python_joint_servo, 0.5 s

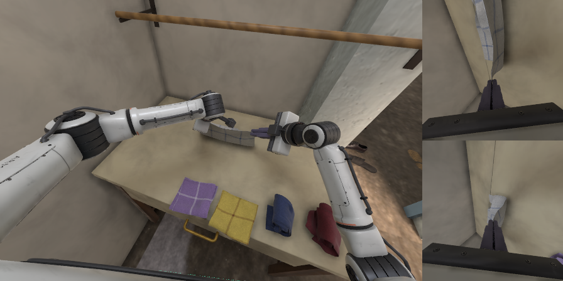R joints 23 16 -16 103 34 -72 -64, 599 -121 905, 62 43 -66, -78 22 -59, 2. L joints 72 13 -85 75 30 -84 -31, 661 110 905, 62 27 -73, -78 21 -59, 2. Torso joints 390. Base. Head 6 49. Camera 148 8 1357, 66 7 -75, 10 -100 0
right.servo_j([0.395, 0.274, -0.271, 1.790, 0.594, -1.251, -1.120])
right.gripper.move(0.002)
left.servo_j([1.251, 0.235, -1.481, 1.317, 0.516, -1.466, -0.548])
left.gripper.move(0.002)
torso.move(0.390)
base.move(0.000, 0.000, 0.000)
head.move(0.099, 0.850)

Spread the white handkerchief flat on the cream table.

right.servo_j([0.224, 0.286, -0.296, 1.888, 0.558, -1.200, -1.089])
right.gripper.move(0.000)
left.servo_j([1.165, 0.324, -1.531, 1.494, 0.472, -1.513, -0.450])
left.gripper.move(0.000)
